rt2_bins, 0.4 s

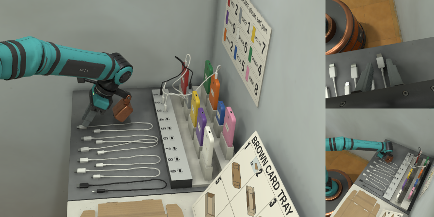R 641 187 33, -43 26 -87, 52 85 -1, 29. Base. Camera -73 -940 976, 57 60 -56, 74 -67 3

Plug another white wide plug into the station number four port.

0 126 129 118 128 128 128 188 128 128 128
